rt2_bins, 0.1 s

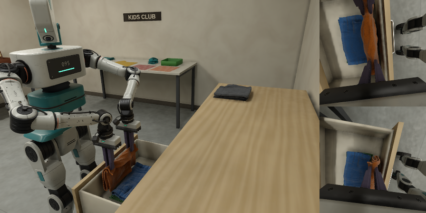R 458 -109 782, 0 0 -100, -100 -5 0, 11. L 455 68 781, 0 0 -100, -100 -5 0, 12. Base. Camera 1100 -795 1436, -43 82 -36, 89 45 -3

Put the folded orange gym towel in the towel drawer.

0 132 128 124 128 128 128 239 132 129 125 128 128 128 238 128 128 128
